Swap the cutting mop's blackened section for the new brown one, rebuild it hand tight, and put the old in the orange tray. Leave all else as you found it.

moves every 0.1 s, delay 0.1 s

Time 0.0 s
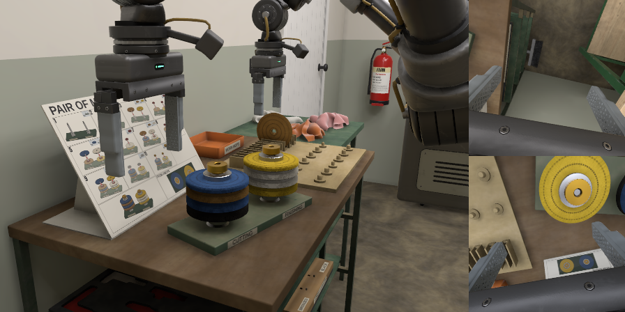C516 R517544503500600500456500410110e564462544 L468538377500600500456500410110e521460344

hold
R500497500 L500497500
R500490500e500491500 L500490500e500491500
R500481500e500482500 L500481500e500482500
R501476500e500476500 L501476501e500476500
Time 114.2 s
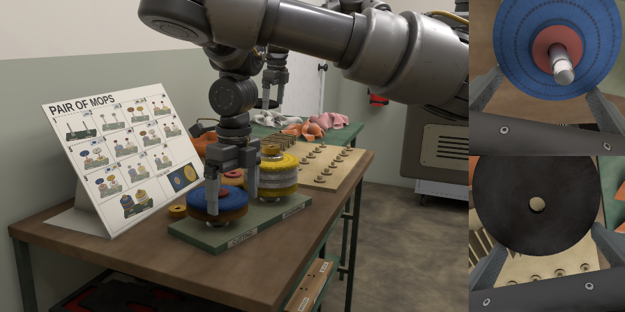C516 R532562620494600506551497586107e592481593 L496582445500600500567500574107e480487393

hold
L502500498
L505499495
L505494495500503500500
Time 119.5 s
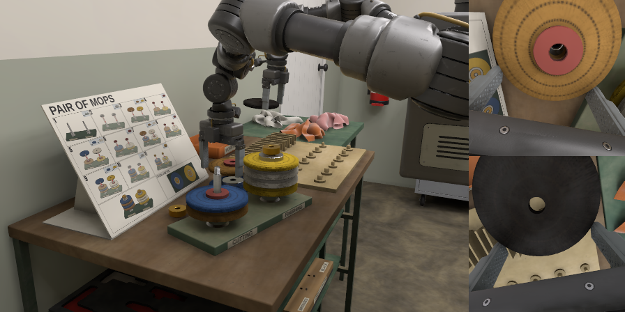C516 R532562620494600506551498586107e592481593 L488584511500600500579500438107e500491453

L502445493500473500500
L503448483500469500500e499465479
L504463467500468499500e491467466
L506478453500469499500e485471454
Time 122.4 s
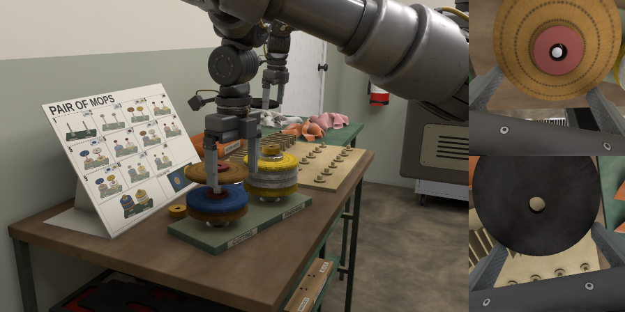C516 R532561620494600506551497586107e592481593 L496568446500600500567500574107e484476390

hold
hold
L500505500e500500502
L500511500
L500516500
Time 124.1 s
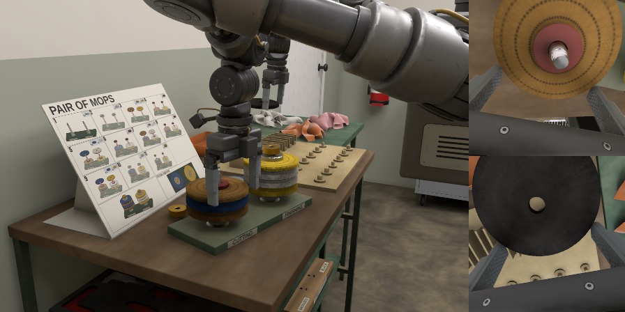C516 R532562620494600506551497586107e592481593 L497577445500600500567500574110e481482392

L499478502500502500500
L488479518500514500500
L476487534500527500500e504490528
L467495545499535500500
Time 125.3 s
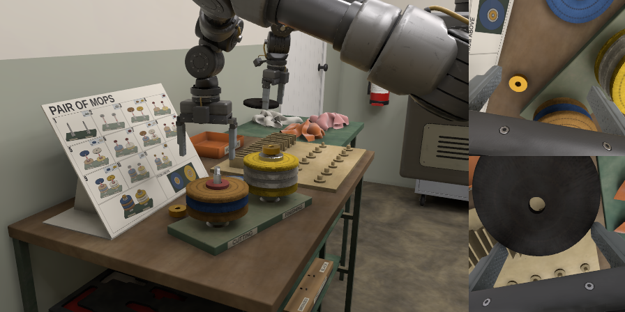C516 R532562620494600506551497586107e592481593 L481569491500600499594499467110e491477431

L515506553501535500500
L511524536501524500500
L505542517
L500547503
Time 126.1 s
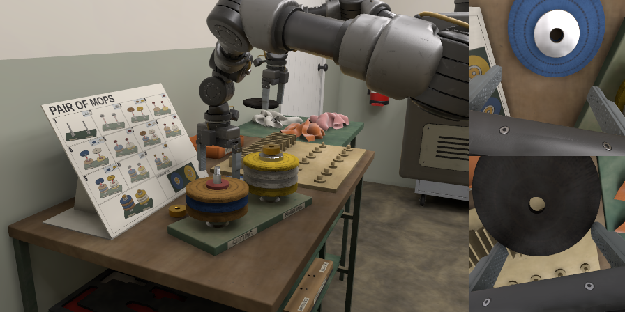C516 R531561620495600506551497586107e592481593 L487588509501600500574500432110e500491453

hold
hold
hold
hold
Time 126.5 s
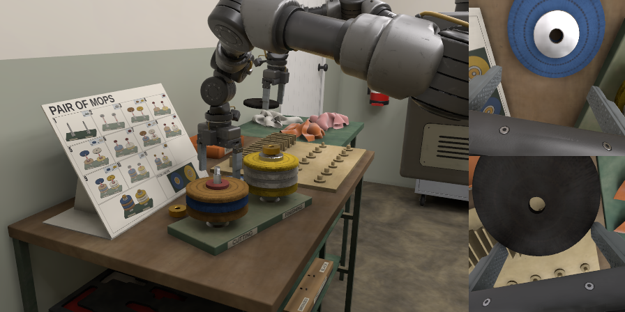C516 R532562620494600506551497586107e592481593 L487587509500600500574500432110e500491453

L500509500
L500519500
L500527499
L500527500e497522502
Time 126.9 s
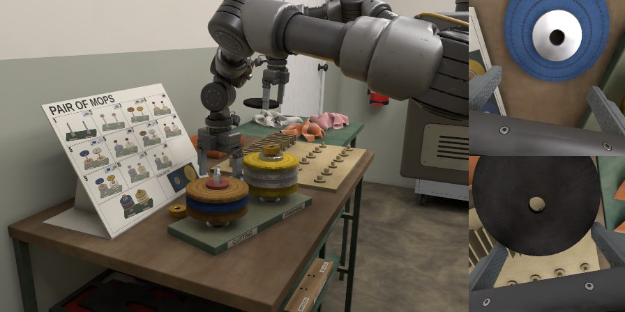C516 R532561620494600506551497586107e592481593 L487592509500600500574500432110e500494454

L503520503e498520502
L506511506e501514504
Le502508504
hold
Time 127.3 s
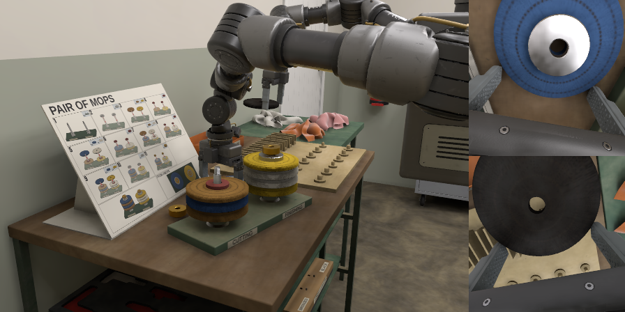C516 R532562620494600506551497586107e592481593 L488599510500600500574500432110e499501455

hold
hold
L500500499500500500460
L501500500500500500460
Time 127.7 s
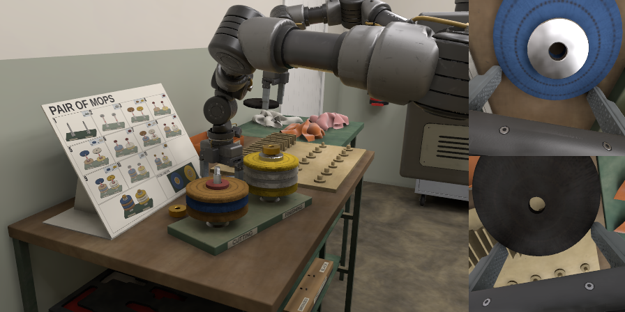C516 R532562620494600506551497586107e592481593 L488599511500600500574500432110e500502455

L501500500500500500460
L500500500500500500460
L500500500500500500490
L500500500500500500490
L500494500500500500490
L500485500
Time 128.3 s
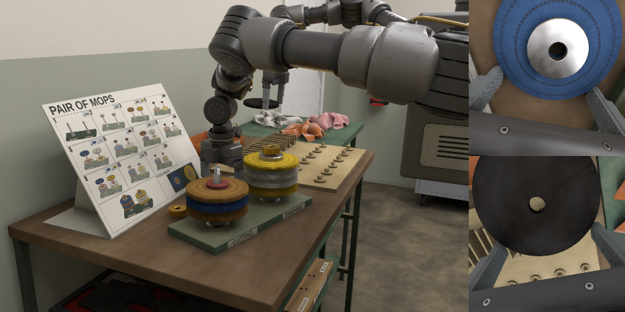C516 R532561620494600506551497586107e592481593 L488599511500600500574500432106e500502456

L500482500
L500487500
hold
hold
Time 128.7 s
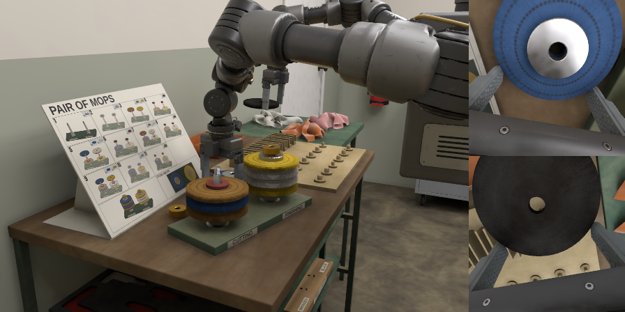C516 R532562620494600506551497586107e592481593 L488594511500600499574500432106e500499455

hold
hold
hold
L501499499
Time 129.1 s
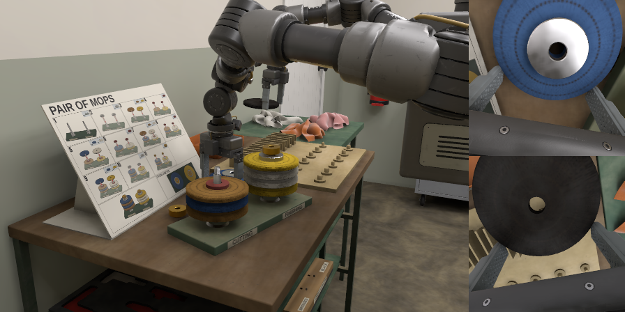C516 R532562620494600506551497586107e592481593 L488594511500600499574500432106e500499455

hold
L500492500501497499500
L500479500501491499500
L500462500501484500500
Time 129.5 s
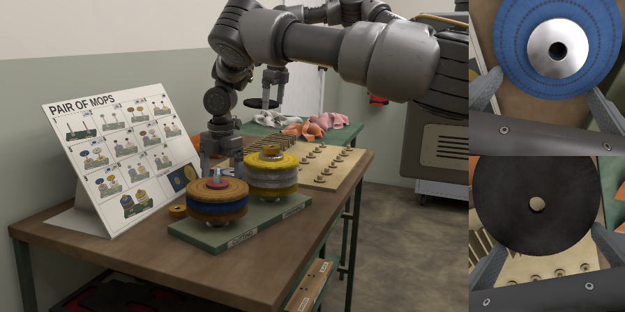C516 R532562620494600506551497586107e592481593 L488593511500600500575500434106e500498455

L500448499500479500500
L501441498500475500500
L501439495500472500500e506462490
L502447484500470500500e502460481
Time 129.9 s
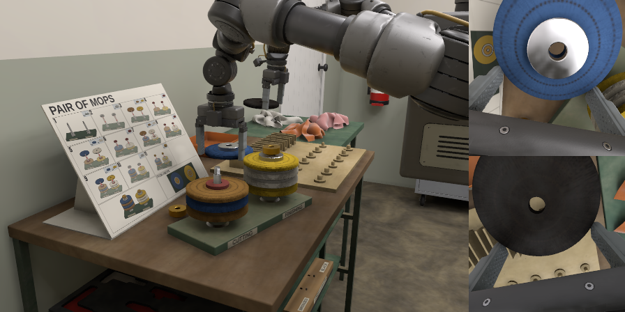C516 R532562620494600506551497586107e592481593 L488573510500600500592500460106e500488452

L504459467500468499500e492462465
L507475451500469499500e483469451
L508488441500471499500e479478444
L508498438500473499500e478489442
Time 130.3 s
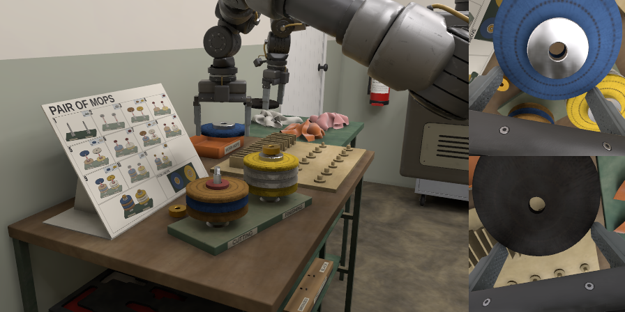C516 R532562620494600506551498586107e592481593 L490558497500600500600500501106e497473439

L508501438500473499500
L508501439500474499500
L509501438500474500500e487499442
L509501439500474500500e495492445
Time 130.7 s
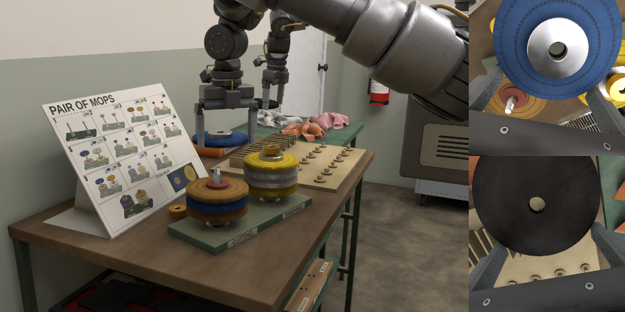C516 R532562620494600506551498586107e592481593 L493558472500600500593500537106e489471416

L509502439500472500500e499492445
L508504446500474499500e499498450
L506509458500479499500
L503509474500487499500
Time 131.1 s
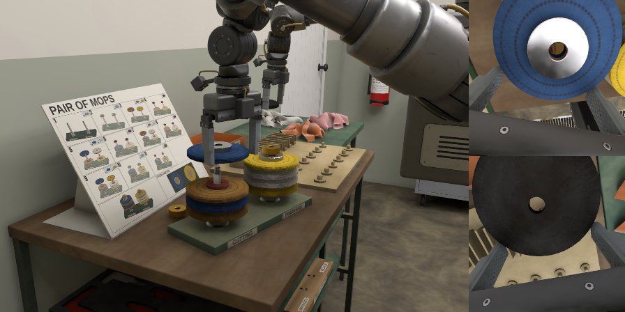C516 R532561620494600506551497586107e592481593 L496560450500600500573500568106e487469395

L502505489500494500500
L501501498
hold
hold
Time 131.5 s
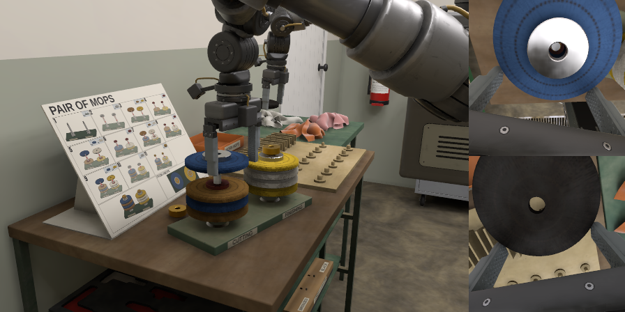C516 R532562620494600506551497586107e592481593 L496562446501600500567500574106e486471389

L500500499
L500502499
L500507499
L501512500500500501500
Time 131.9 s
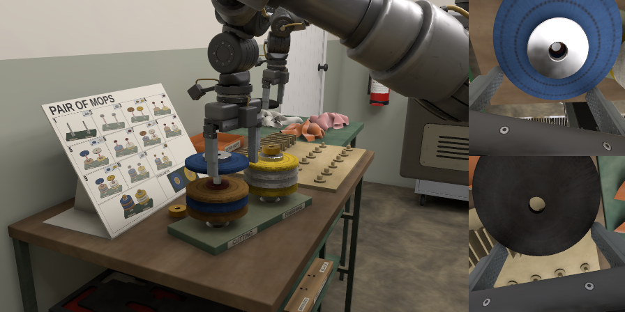C516 R532561620494600506551497586107e592481593 L496563445501600500568500574106e486471389

L501512500
L500508500
L500505500
L500505500
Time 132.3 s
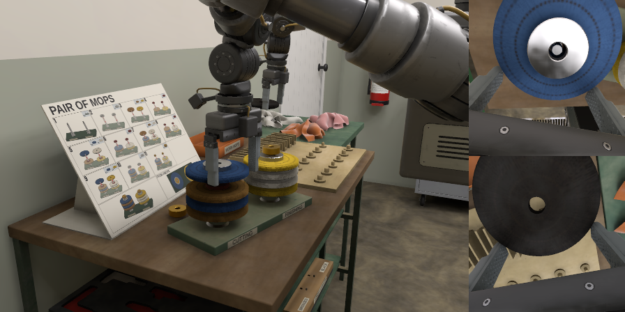C516 R532562620494600506551497586107e592481593 L496567445500600500568500574106e485474390

L500509500
L500512500
hold
L500503499
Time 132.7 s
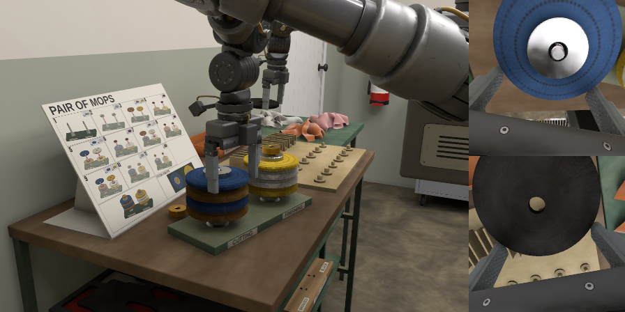C516 R532562620494600506551497586107e592481593 L496571445500600500568500574106e483477391

hold
hold
hold
L500499500500500500514
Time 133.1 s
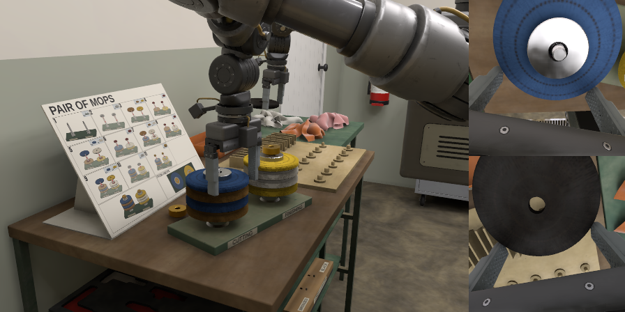C516 R532561620494600506551497586107e592481593 L496572445500600500568500574106e483477391

hold
L502499499
L506500496
L506494495
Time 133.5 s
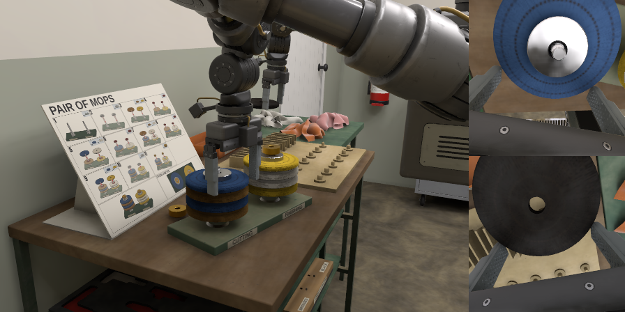C516 R532562620494600506551497586107e592481593 L497571445500600500568500574110e483477391

L503483497
L491478507500500500487
L476483521e504489512
L462491532500500500477e502495526
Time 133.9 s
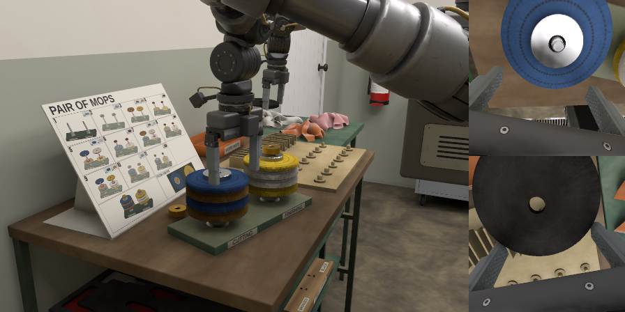C516 R532561620494600506551497586107e592481593 L495565446500600500568500574099e485474389

L456497538
L455500539500500500486
L454501538
L457504536500500501488
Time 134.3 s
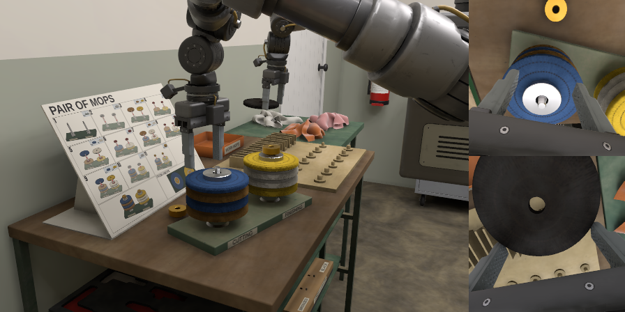C516 R532562620494600506551497586107e592481593 L479564461501600500568500574069e485474401

L460511533
L470524526
L484541513
L495549503e492530508
